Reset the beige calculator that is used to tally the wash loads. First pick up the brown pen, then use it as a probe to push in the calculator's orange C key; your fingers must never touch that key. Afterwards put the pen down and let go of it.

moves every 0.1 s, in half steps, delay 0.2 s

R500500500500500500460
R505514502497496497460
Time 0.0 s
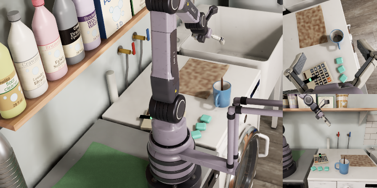C536 R539704606531574559587501452092

R514534504493492492460
R524556504489486491460
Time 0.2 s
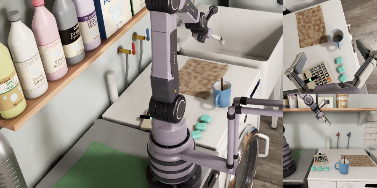C536 R540704606531574559588501452088

R531572505489482491463
R534584507488478492500
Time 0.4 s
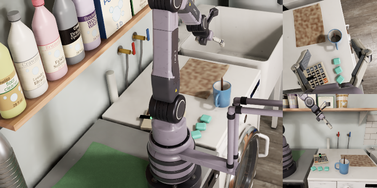C536 R541708607531575558589497455073

R537592510490474498500
R538596513493472501500
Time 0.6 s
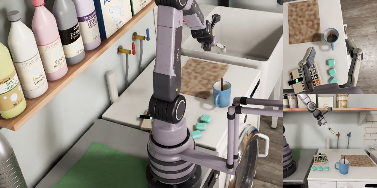C536 R545717607530577557592492462054

R536598512497472503500
R534596517499470506500
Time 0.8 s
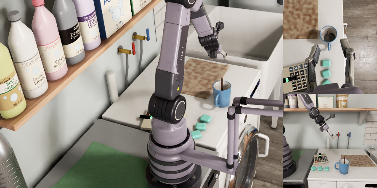C536 R549727609525579557596490472040

R529594524502468510500
R520582529507470510500
